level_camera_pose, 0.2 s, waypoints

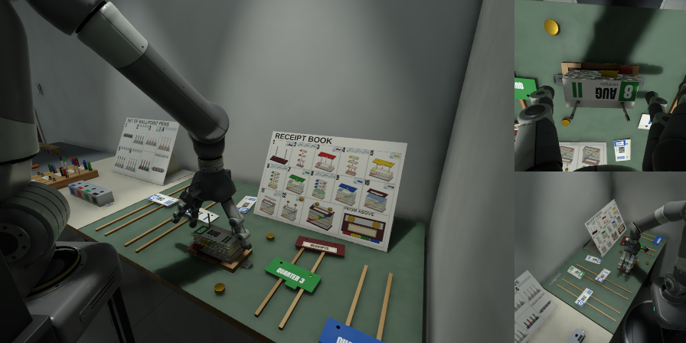R -118 376 574, -1 100 1, -84 -2 54, 152, tips 0 -92 176, 30 124 157, 0 91 178, -30 123 158. Base. Camera 449, -1 35 94, 100 3 0
R470594393499600501416498554152t500500500i500500500m500500500r500500500 B500500500

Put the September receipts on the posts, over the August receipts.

R470592393t500499499r500501499
